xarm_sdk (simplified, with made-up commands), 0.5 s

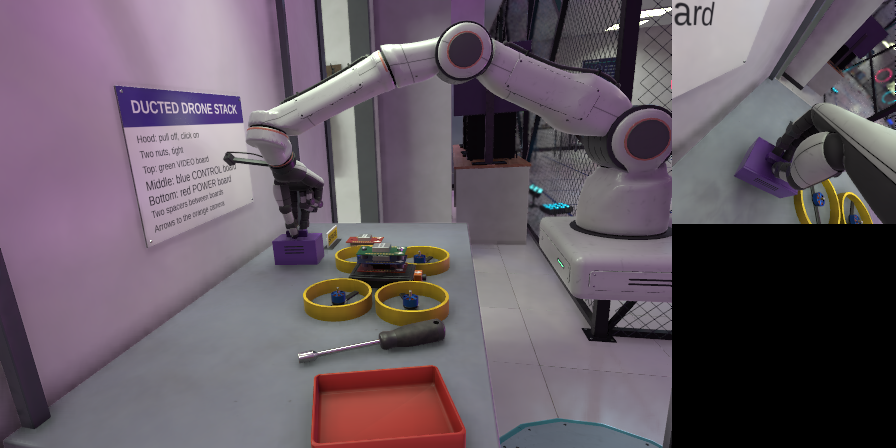R 777 -41 957, -1 -3 -100, -1 -100 3, 7, tips 21 50 177, 34 78 178, 9 79 177, -14 61 79, -31 59 72. Base. Camera 383 887 1215, 28 -93 -25, -96 -27 -8
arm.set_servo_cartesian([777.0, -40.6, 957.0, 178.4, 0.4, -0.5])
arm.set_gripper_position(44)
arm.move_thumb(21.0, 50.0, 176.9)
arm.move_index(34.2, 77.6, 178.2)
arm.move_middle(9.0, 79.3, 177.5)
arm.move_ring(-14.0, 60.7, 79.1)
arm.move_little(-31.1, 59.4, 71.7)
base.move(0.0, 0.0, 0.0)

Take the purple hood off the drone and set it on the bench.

arm.set_servo_cartesian([778.5, -41.3, 946.4, 178.6, -0.1, -3.0])
arm.set_gripper_position(0)
arm.move_thumb(23.8, 69.2, 171.0)
arm.move_index(31.8, 67.8, 174.5)
arm.move_middle(8.4, 71.3, 173.6)
arm.move_ring(-14.4, 60.5, 79.5)
arm.move_little(-30.5, 59.4, 71.8)
base.move(0.1, -0.2, 0.0)
